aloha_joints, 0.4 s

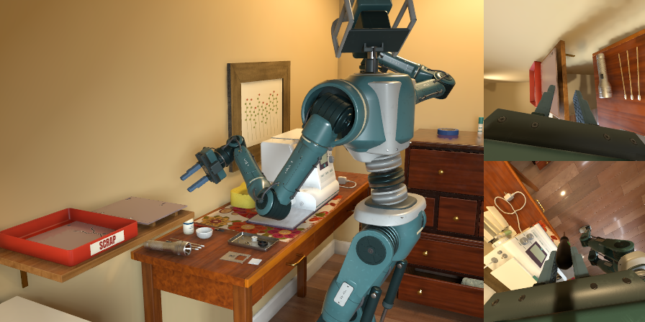R joints 79 111 -45 124 -66 115 -57, 213 -450 1185, 0 0 -100, -97 24 0, 25. L joints 27 11 -28 101 -43 -111 -23, 509 302 984, 36 80 -48, -22 -42 -88, 36. Torso joints 450. Base. Camera -517 1449 1382, 57 -80 -21, -82 -58 -2
[0.463, 0.199, -0.493, 1.759, -0.755, -1.931, -0.401, 0.33, 1.370, 1.945, -0.789, 2.164, -1.148, 2.012, -0.988, 0.23, 0.450, 0.000, 0.000, 0.000]

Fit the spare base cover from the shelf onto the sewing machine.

[0.467, 0.104, -0.364, 1.524, -1.095, -1.806, -0.318, 0.27, 1.370, 1.946, -0.790, 2.165, -1.148, 2.012, -0.988, 0.00, 0.450, 0.000, 0.000, 0.000]
